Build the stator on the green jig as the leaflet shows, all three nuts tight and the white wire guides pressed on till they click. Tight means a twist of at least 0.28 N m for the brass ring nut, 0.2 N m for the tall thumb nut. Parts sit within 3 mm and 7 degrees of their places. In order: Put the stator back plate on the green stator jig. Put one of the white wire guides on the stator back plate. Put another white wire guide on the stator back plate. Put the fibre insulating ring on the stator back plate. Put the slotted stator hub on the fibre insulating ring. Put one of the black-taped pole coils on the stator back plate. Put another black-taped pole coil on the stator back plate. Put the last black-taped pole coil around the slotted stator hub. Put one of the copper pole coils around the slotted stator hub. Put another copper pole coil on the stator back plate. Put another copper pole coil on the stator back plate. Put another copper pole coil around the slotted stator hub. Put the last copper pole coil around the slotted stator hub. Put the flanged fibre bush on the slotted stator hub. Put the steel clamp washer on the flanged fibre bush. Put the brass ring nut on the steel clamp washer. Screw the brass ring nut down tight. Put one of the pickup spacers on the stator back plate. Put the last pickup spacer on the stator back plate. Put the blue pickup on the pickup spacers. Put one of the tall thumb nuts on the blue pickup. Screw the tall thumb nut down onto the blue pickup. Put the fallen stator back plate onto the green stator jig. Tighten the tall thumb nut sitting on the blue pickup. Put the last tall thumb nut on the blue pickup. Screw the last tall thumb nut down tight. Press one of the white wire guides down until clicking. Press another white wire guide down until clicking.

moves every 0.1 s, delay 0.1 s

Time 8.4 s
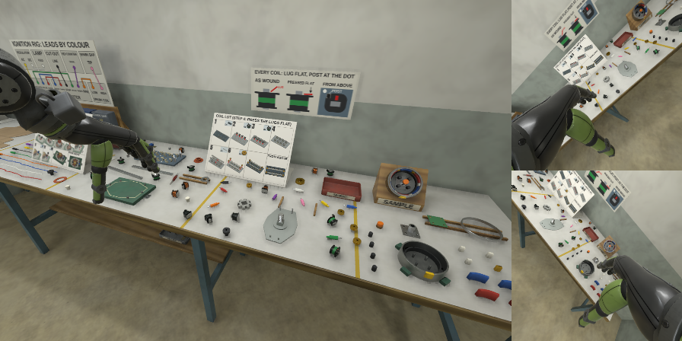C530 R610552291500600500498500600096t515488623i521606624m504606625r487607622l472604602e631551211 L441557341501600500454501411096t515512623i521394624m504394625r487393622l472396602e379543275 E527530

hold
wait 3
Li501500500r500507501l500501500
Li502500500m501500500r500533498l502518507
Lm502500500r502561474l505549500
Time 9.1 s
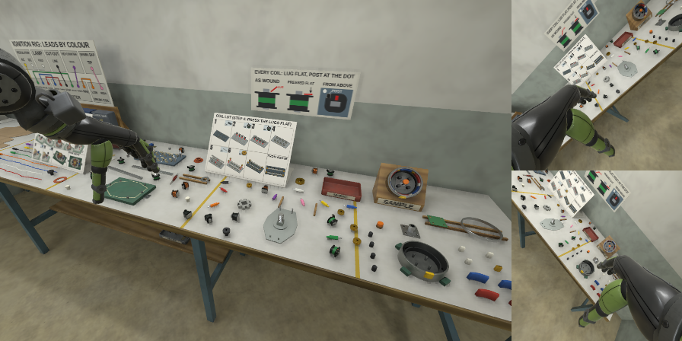C530 R610552290500600500499500600096t515488623i521606624m504606625r487607622l472604602e631551211 L441557341501600500454501411096t515512623i521394624m504394625r487395622l472396603e379543275 E527530

Li502500500r502553453l507561474
Lr504527453l505541452
Ll503513463
Lr500501492l500500483
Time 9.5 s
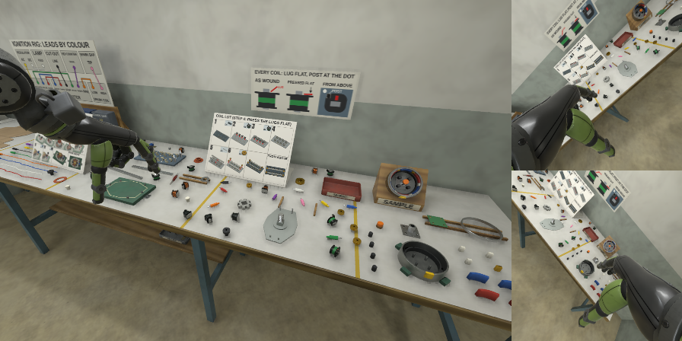C530 R610552290500600500499500600096t515488623i521606624m504606625r487607622l472604602e631551211 L441557341501600500454501411096t515512623i524395624m506394625r490460577l479462578e379543275 E527530

Lr500500498
R499504498500498500500 L504502502t500490501i500514501m500511500r500499497l500499497
R495513494500494500500 L513508509t500488501i500515501m500512500r500499497
R492522490500490500500 L523515516500499500500t500487501i500512500m500512500
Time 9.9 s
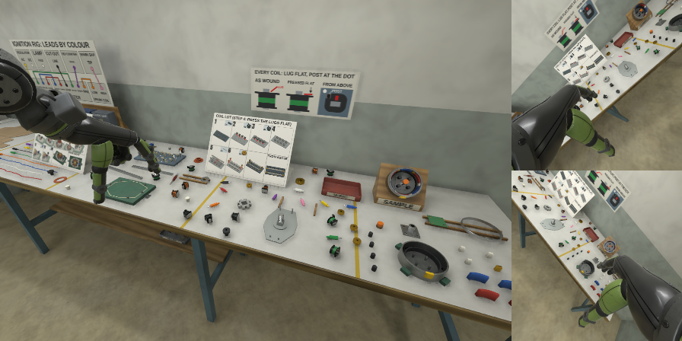C530 R610553290500600500497500600096t515488623i521606624m504606625r487607622l472604602e631552210 L442557342501600500454501411096t515509624i524399625m506397625r490460568l478461561e379543276 E527530

R490530487500486500500 L532521521t500488500i500511500m500512500
R489535485500483500500 L536524524t500488500i500512500m500512500
R489536485500483500500 L537525526500499500500t500488500i500512500m500512500e525538555
R488536485500483500500 L537524526t500489500i500505500m500511500e530541551
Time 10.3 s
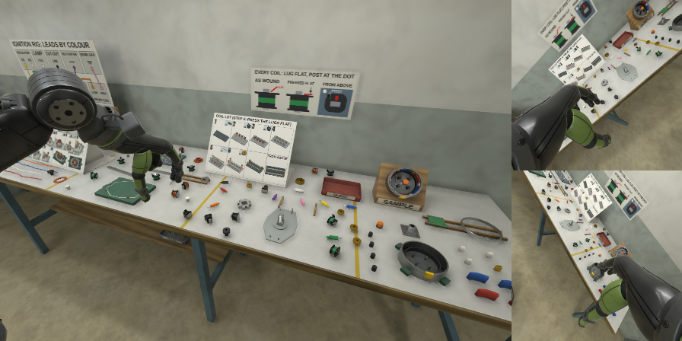C530 R606565285500600500477500597096t515488623i521606624m504606625r487607622l472604602e631557201 L454566351501600500454500411062t515492624i524418626m506414625r490460567l478461560e384550293 E527530

R487536484500483500500 L537524525501499500500t500497500i500504500m500505500
R487536484499483500500 L536524524501499501500t500498500m500504500
R488535484500483500500 L536524524501499501500t500501500i500501500m501500500
R489533485500484500500 L536524524501499500500t500494499i499503499m500504499r500500499l501500499
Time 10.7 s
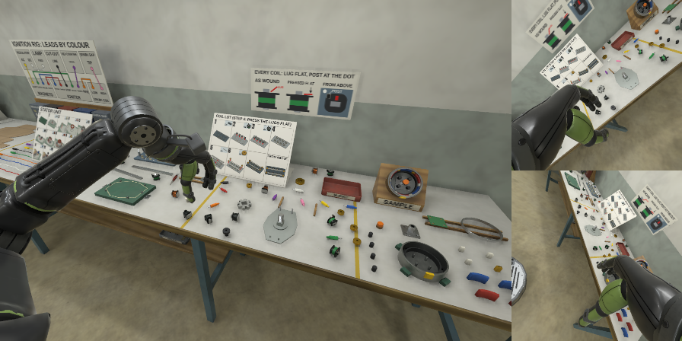C531 R600582278500600500452500588096t515488623i521606624m504606625r487607622l472604602e629561190 L470578362501600500456500410045t515484625i524425626m506424625r490460567l478461560e399567313 E527530

R490528487500487500500 L536524524501499500500t500497500i500501500m500501500l501500500
R493518491500491500500 L536524525501499500500t500494499i500504499m500503499
R497507496 L536524525501499500500t500500501i500499500m500499500
R499501498 L535524525501499500500t500501500
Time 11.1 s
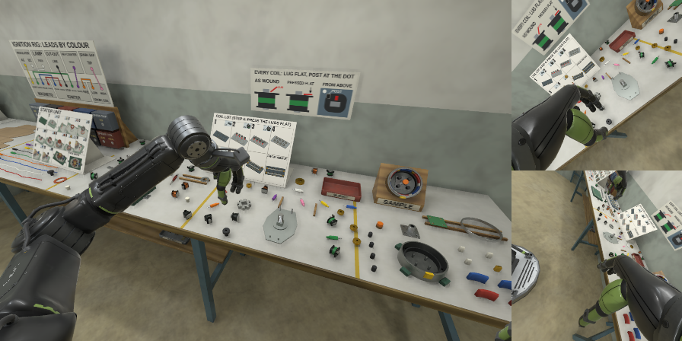C531 R596594273500600500436500576096t515488623i521606624m504606625r487607622l472604602e628562185 L487589374500600500457500410038t515480624i524427625m506426625r490460566l479461559e415576323 E527530

R499499499500500500500 L535524525501499500500
L535525525501499500500
L535525526501499500500
L534524526
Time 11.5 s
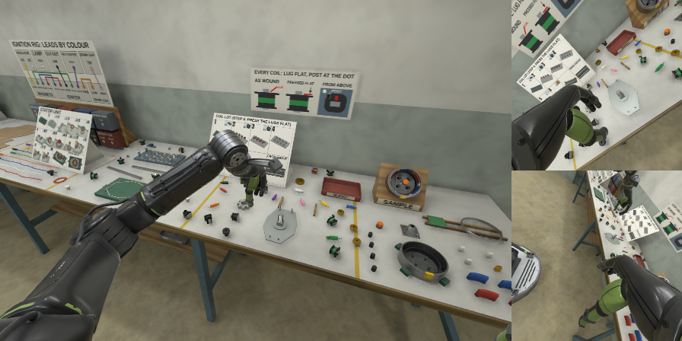C531 R595595273500600500435500576096t515488623i521606624m504606625r487607622l472604602e628562184 L503600385500600500458500409040t515481624i523426625m506425625r490460566l479461559e431582329 E527530

L534526525501499499500
L531530523
L525535519501499500500
R499499499 L517538514501498500500
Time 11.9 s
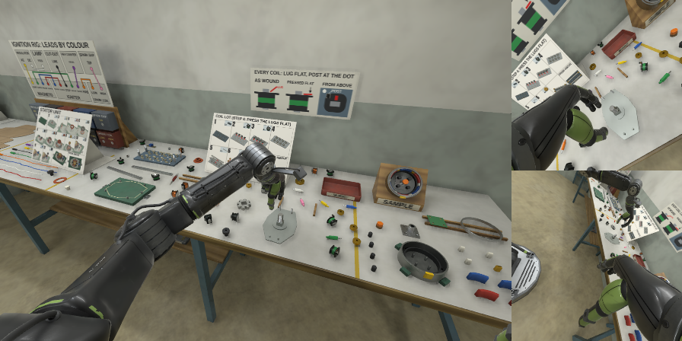C531 R595595273500600500435500576096t515488623i521606624m504606625r487607622l472604602e627562184 L518612396500600499460500409041t515481624i523426625m506425625r490460566l479461559e448585331 E527530

L508535507
L501525503
L498511501
hold
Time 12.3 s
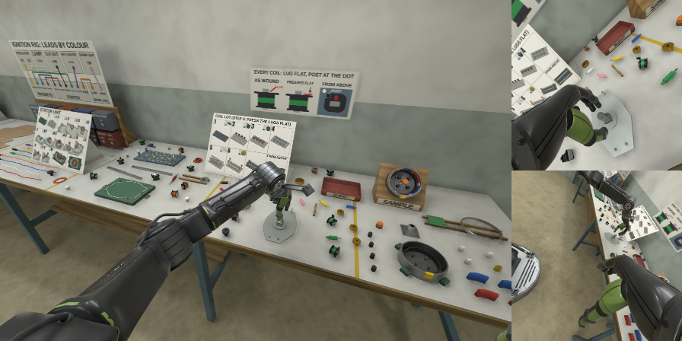C531 R595595272500600500435500576096t515488623i521606624m504606625r487607622l472604602e627562184 L524627400500600500461500408041t515481624i523426625m506425625r490460566l479461559e455589329 E527530

L498499500
hold
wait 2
R498499500 L498498499
hold
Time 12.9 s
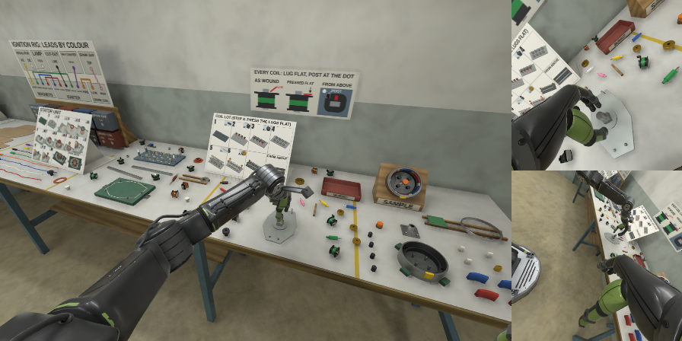C531 R595595273500600500435500576096t515488623i521606624m504606625r487607622l472604602e627562184 L524628400500600500461500408041t515481624i523426625m506425625r490460566l479461559e455590329 E527530

L498498499
hold
hold
L500504505500499500500
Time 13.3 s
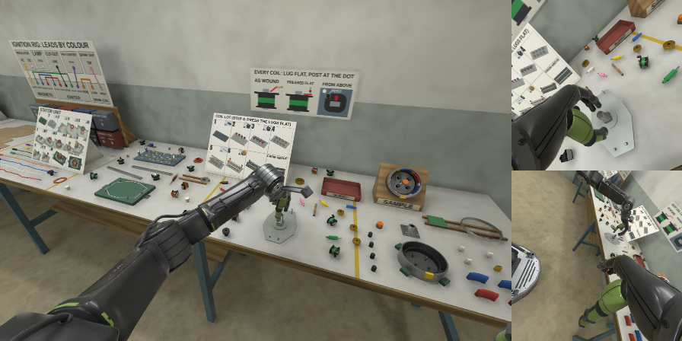C531 R595595273500600500435500576096t515488623i521606624m504606625r487607622l472604602e627562184 L523627400500600500461500408041t515481624i523426625m506425625r490460566l479461559e455590329 E527530

L501509510500498500500
R499499500 L500513508
L499516503
L499518499
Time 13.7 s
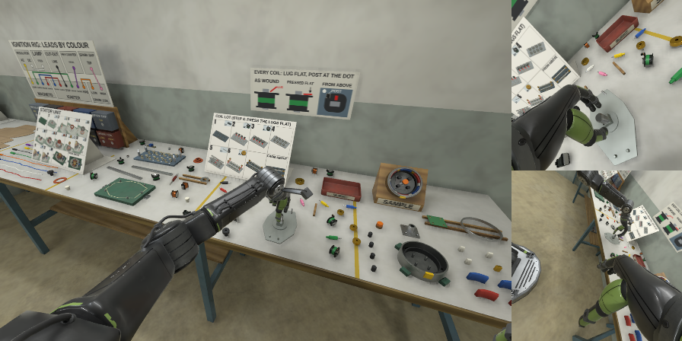C531 R595595273500600500435500576096t515488623i521606624m504606625r487607622l472604602e627562184 L524632403500600500463500407041t515481624i523426625m506425625r490460566l479461559e458590329 E527530

L499516498
L498513499
L499508500
hold
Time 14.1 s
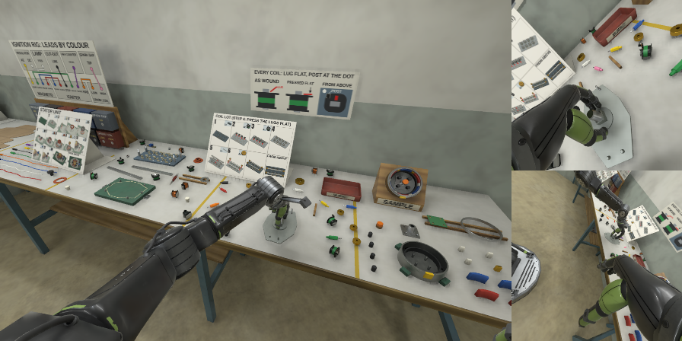C531 R595595273500600500435500576096t515488623i521606624m504606625r487607622l472604602e627562184 L524639403500600500463500407041t515481624i523426625m506425625r490460566l479461559e459593328 E527530

L499500499
Lt500495500i500504500m500504500e499496502
hold
Li500504500m500504500
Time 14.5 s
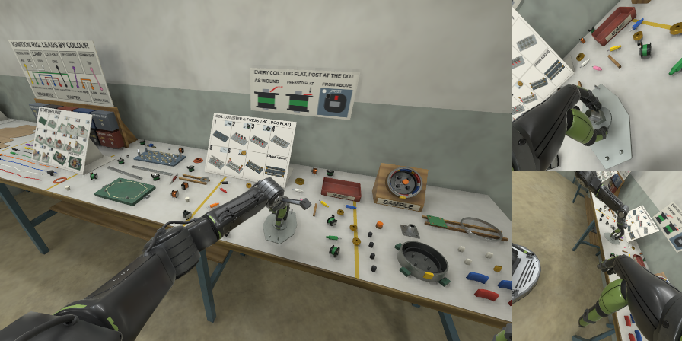C531 R595595273500600500435500576096t515488623i521606624m504606625r487607622l472604602e627562184 L524640403500600500463500407036t515478624i523428625m506428625r490460566l479461559e459592328 E527530

Lt500496500i500504500m500504500
Li500504500m500504500
Lt500497500i500504500m500504500
Lt500497500i500504500m500504500
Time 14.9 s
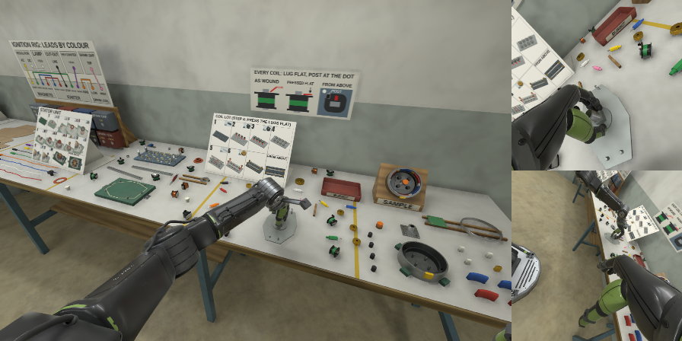C531 R595595273500600500435500576096t515488623i521606624m504606625r487607622l472604602e627562184 L524640403500600500463500407026t515474624i523433625m506433625r490460566l479461559e458592328 E527530

Lt500496500i500499500m500499500
Lt500496500m500499500
Lt500496500
Lt500496500
Lt500498499i500501500m500501500
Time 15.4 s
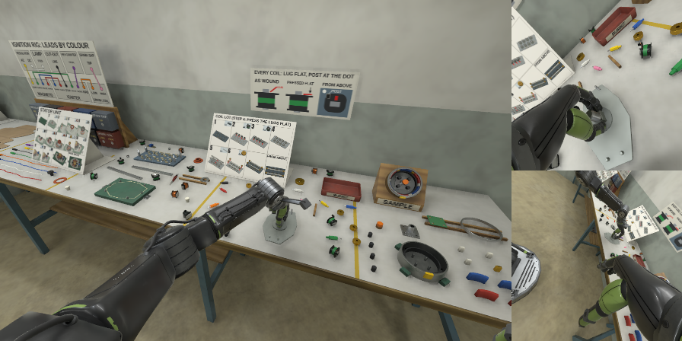C531 R595595273500600500435500576096t515488623i521606624m504606625r487607622l472604602e627562184 L524640403500600500463500407022t515469624i524432625m506433625r490460566l479461559e459592328 E527530

Lt501490497i499506499m500505499r500500498l500500498
Lt502480492i499511497m500510496r500500497
Lt502475490i499512496m500512495r500500497l500500497
Lr500500497
Lt502475490i498512496m499512495r500500497l501499498
Lr500500497l501499498
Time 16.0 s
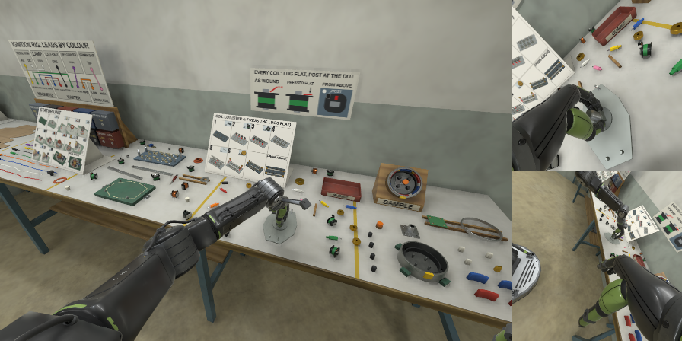C531 R595595273500600500435500576096t515488623i521606624m504606625r487607622l472604602e627562184 L524640403500600500463500407017t516467623i524435625m507435624r490460562l479461556e458592328 E527530

Lr500500497l500499498
Ll500500498
Lr500499497l500500498
L499496500
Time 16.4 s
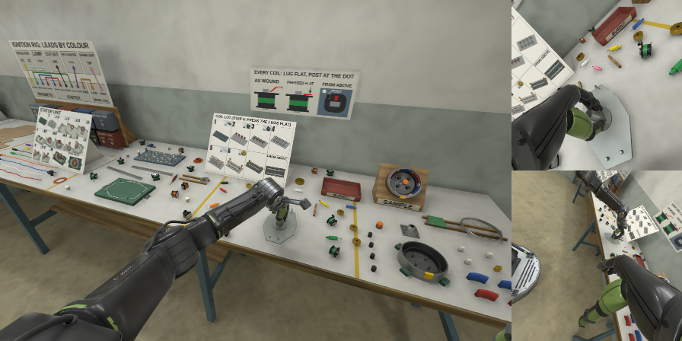C531 R595595273500600500435500576096t515488623i521606624m504606625r487607622l472604602e627562184 L524640403500600500463500407017t515466623i523435625m506435625r490460559l479460553e458592328 E527530

L499492500
L499483499r499499499l500499499
L499473499
L499461500
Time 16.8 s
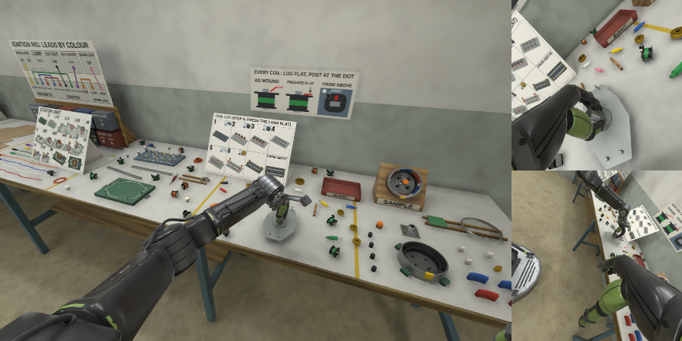C531 R595595273500600500435500576096t515488623i521606624m504606625r487607622l472604602e627562184 L524636403500600500463500407017t515466623i523435625m506435625r490459557l478459552e458591328 E527530

L500451499t503476490r500498499
L500450499
L499457500
L499471500
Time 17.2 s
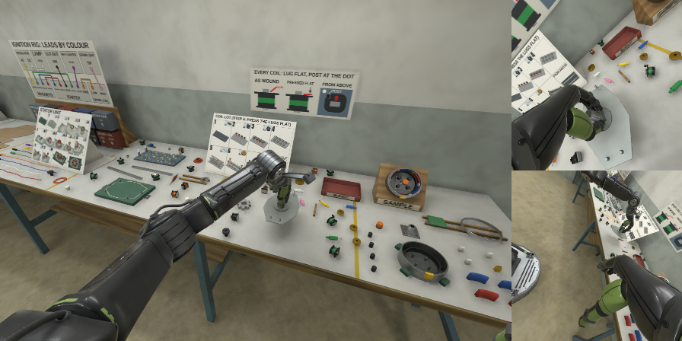C531 R595595273500600500435500576096t515488623i521606624m504606625r487607622l472604602e627562184 L524616403500600500463500407017t515466623i523435625m506435625r490457556l478458551e457585331 E527530

L499487499
hold
hold
hold
B500503500
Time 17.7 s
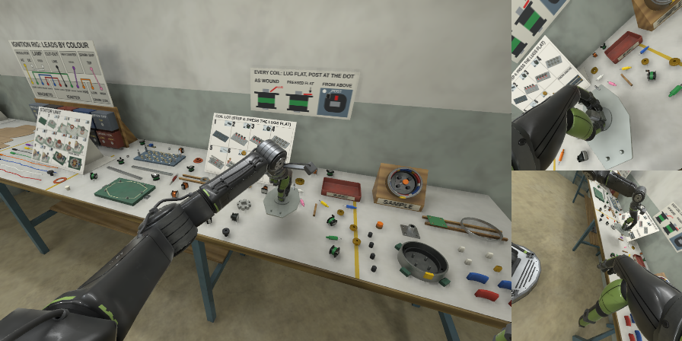C531 R595595273500600500435500576096t515488623i521606624m504606625r487607622l472604602e627562184 L524612403500600500463500407016t515466623i523435625m506435625r490457556l478458551e458581332 E527530

B501507499
B501513499
B502518499
B502524498
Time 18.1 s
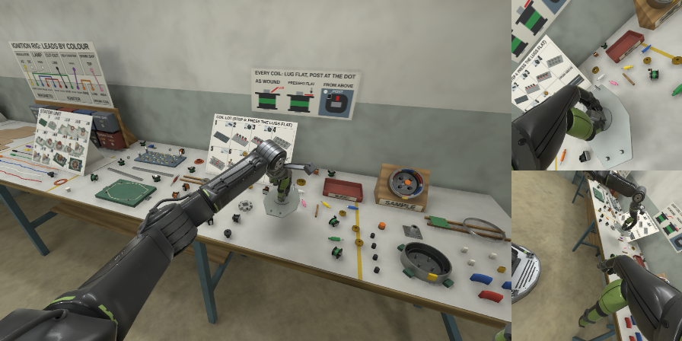C530 R594595273500600500435500576096t515488623i521606624m504606625r487607622l472604602e627562184 L523612403500600500463500407016t515466623i523435625m506435625r490457556l478458551e457582332 E527530

B502529497
B503533497
B504538497
B504542496
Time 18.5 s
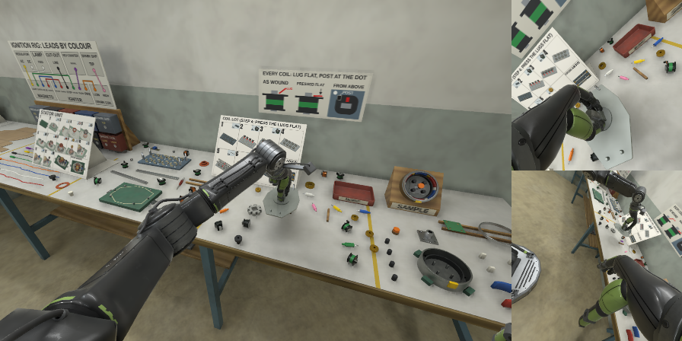C530 R595595273500600500435500576096t515488623i521606624m504606625r487607622l472604602e629562184 L523612403500600500463500407016t515466623i523435625m506435625r490457556l478458551e459582331 E527530

B504546496
L498498500 B505550496
B505554495
B505557495
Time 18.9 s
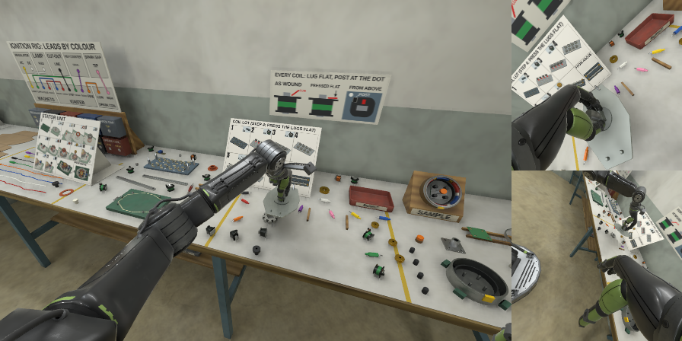C530 R595595273500600500435500576096t515488623i521606624m504606625r487607622l472604602e629562183 L524612403500600500463500407016t515466623i523435625m506435625r490457556l478458551e459582331 E527530

B506560495
B506563495
B506565494
B506566494
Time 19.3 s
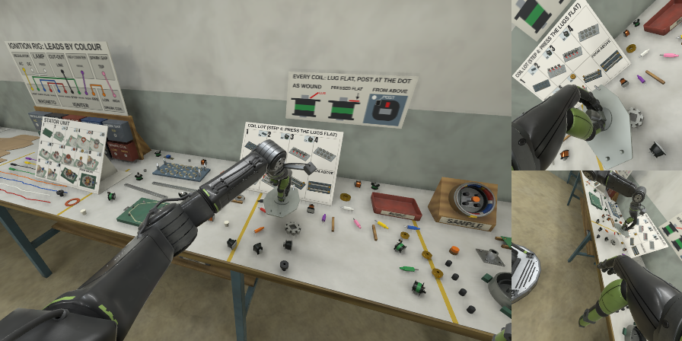C531 R595595273500600500435500576096t515488623i521606624m504606625r487607622l472604602e630562183 L524612403500600500463500407016t515466623i523435625m506435625r490457556l478458551e460581330 E527530

B507568494
B507570494
B507570494
B506571494
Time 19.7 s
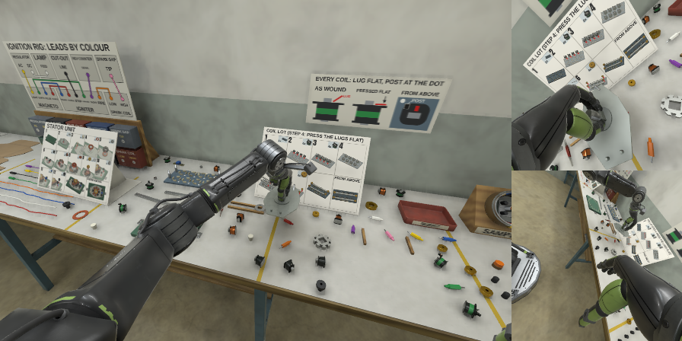C531 R595595273500600500435500576096t515488623i521606624m504606625r487607622l472604602e631562182 L524612403500600500463500407016t515466623i523435625m506435625r490457556l478458551e461581330 E527530

B506571494
B507570494
Lt502476490 B507569494
B506568494
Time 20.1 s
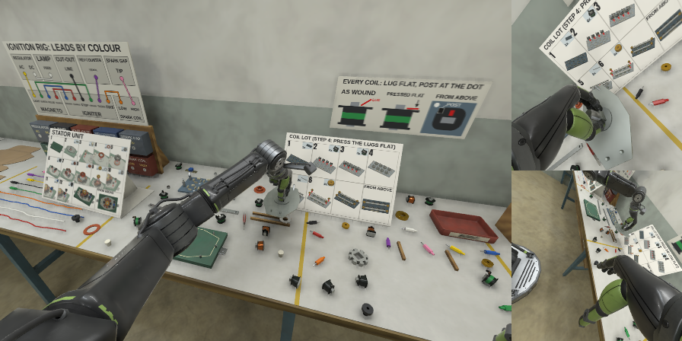C531 R595595273500600500435500576096t515488623i521606624m504606625r487607622l472604602e631562182 L524612403500600500463500407016t515466623i523435625m506435625r490457556l478458551e461582330 E527530

B506566494
B506564494
B506561494
B506558495
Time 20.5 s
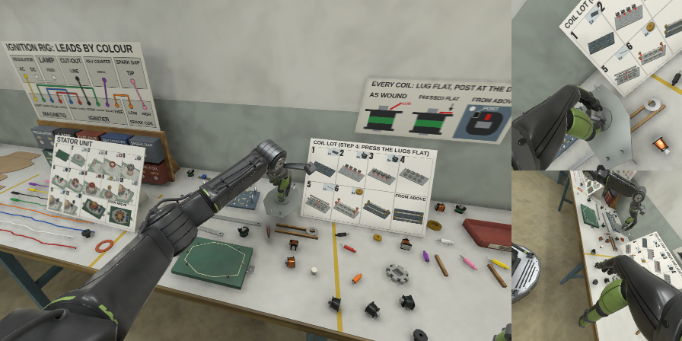C531 R595595273500600500435500576096t515488623i521606624m504606625r487607622l472604602e631562182 L524612403500600500463500407016t515466623i523435625m506435625r490457556l478458551e461581330 E527530

B505555496
B505553496
B505548495
B504545496
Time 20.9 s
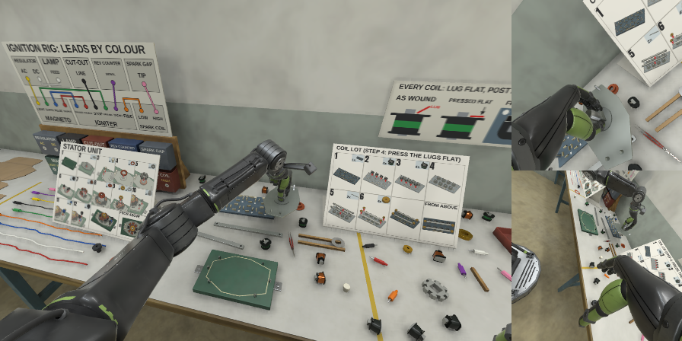C531 R595595273500600500435500576096t515488623i521606624m504606625r487607622l472604602e630562183 L524612403500600500463500407016t515466623i523435625m506435625r490457556l478458551e460581330 E527530

B503540497
B503535497
B503530497
B503526497
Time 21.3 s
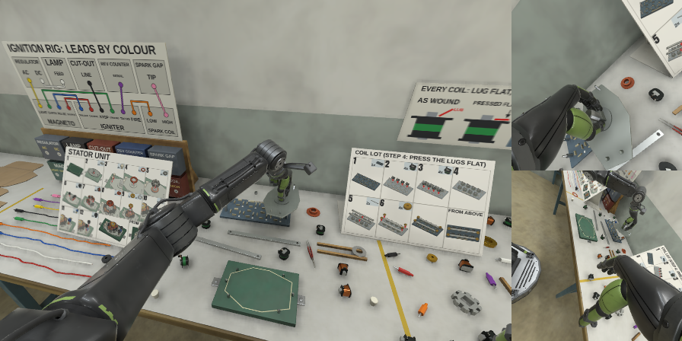C531 R595595273500600500435500576096t515488623i521606624m504606625r487607622l472604602e629562183 L524612403500600500463500407016t515466623i523435625m506435625r490457556l478458551e460581331 E527530

B502521498
B501516499
B501510499
B501505499
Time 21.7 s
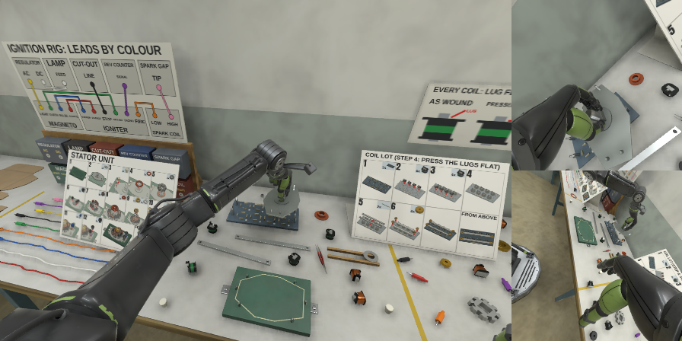C531 R595595273500600500435500576096t515488623i521606624m504606625r487607622l472604602e628562183 L524612403500600500463500407016t515466623i523435625m506435625r490457556l478458551e459581331 E527530

hold
hold
hold
hold
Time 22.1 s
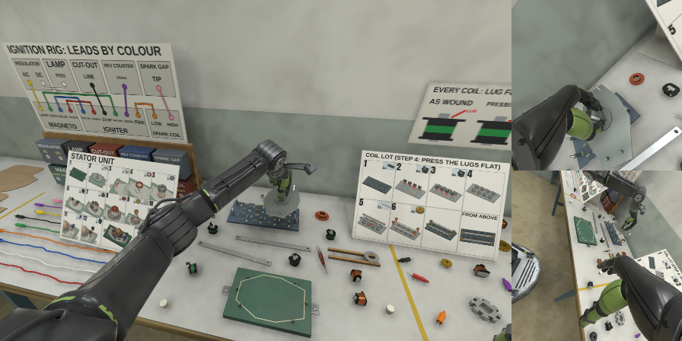C531 R595595273500600500435500576096t515488623i521606624m504606625r487607622l472604602e627562184 L524612403500600500463500407016t515466623i523435625m506435625r490457556l478458551e457582332 E527530

hold
L497498492500505500500
L495498483500510500500
L494498475500513500500
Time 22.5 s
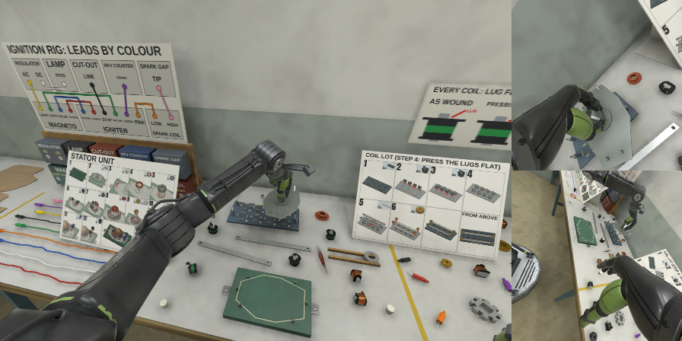C531 R595595273500600500435500576096t515488623i521606624m504606625r487607622l472604602e627562184 L523612401500600500458500409016t515466623i523435625m506435625r490457556l478458551e456582332 E527530

L493498471500516500500
L492498469500518500500
L492498469500518499500
L493498469500518499500
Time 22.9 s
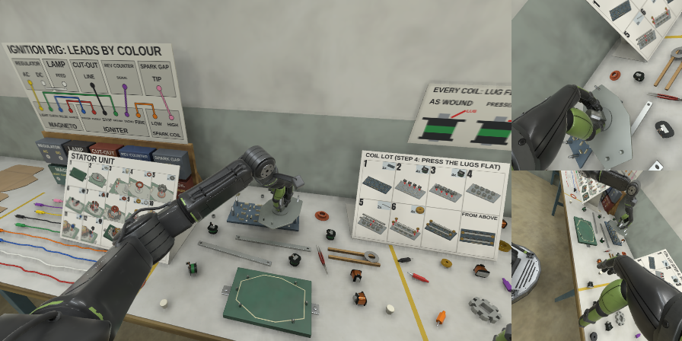C531 R595595273500600500435500576096t515488623i521606624m504606625r487607622l472604602e627562184 L521612388499600501437500422016t515466623i523435625m506435625r490457556l478458551e446586330 E527530

L493498469500518500500
L493498469499518500500
L493499469499518500500
L493498469500518500500
